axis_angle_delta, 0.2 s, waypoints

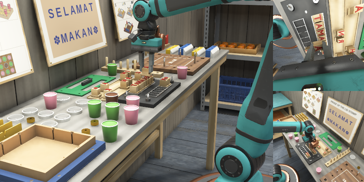R 447 -109 98, 1 1 -100, 100 -6 1, 27. Camera -34 1165 455, 36 -88 -31, -93 -38 -1

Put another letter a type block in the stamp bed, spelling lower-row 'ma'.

position: -5.0 -1.1 -0.2; rotation: -0.67 0.74 0.08 0.5; gripper: 1.8
